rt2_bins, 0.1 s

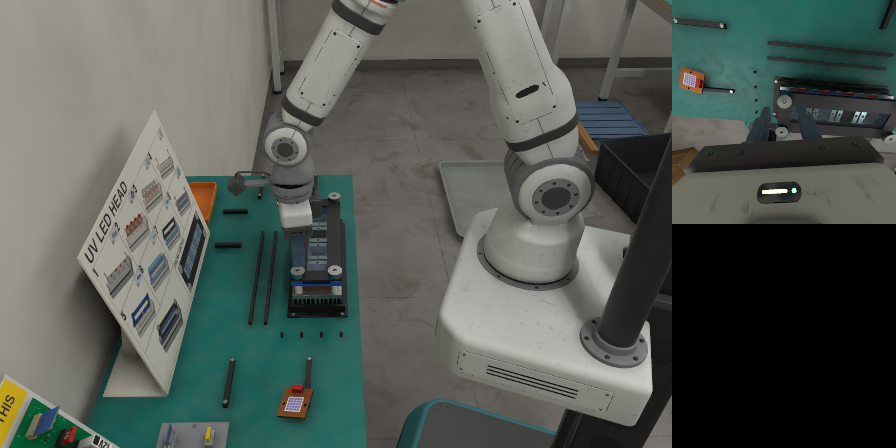R 433 115 942, 0 0 -100, 52 -85 0, 38. Base. Camera 86 811 1600, 29 -74 -61, -93 -36 -1

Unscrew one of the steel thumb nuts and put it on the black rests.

0 128 128 127 128 128 128 167 128 128 128
